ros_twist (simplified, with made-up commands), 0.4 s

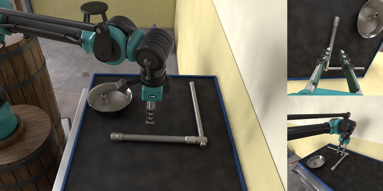R 624 513 1089, -19 5 -98, -92 34 20, 31. Camera 1180 310 1673, -72 23 -66, 31 95 0

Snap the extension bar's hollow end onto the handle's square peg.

finished: true
